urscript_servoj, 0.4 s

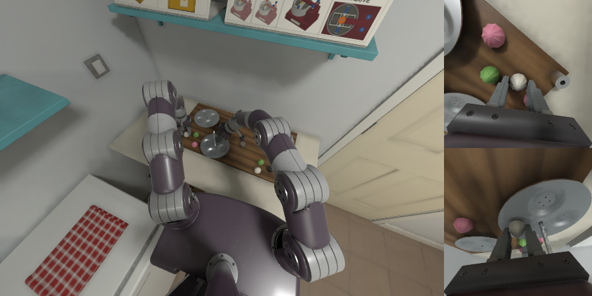R joints -32 55 22 56 47 38 -93, 502 202 69, 1 53 -85, -100 0 -1, 31. L joints 27 57 3 82 0 39 -7, 489 408 46, -1 0 -100, -33 94 0, 39. Torso joints 782. Base. Head 18 57. Camera 11 24 764, 51 16 -84, 30 -95 0
servoj([-0.5546, 0.9590, 0.3798, 0.9799, 0.8118, 0.6647, -1.6315]) # right
rq_move(172) # right
servoj([0.4716, 0.9899, 0.0479, 1.4385, -0.0022, 0.6736, -0.1287]) # left
rq_move(150) # left
set_torso([0.782])
set_base([0.000, 0.000, 0.0000])
set_head([0.3070, 0.9997])

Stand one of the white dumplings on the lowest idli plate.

servoj([-0.5544, 0.9633, 0.3836, 0.9780, 0.8175, 0.6603, -1.6385]) # right
rq_move(176) # right
servoj([0.4717, 1.0043, 0.0551, 1.4321, -0.0012, 0.6546, -0.1293]) # left
set_base([0.000, 0.000, -0.0002])
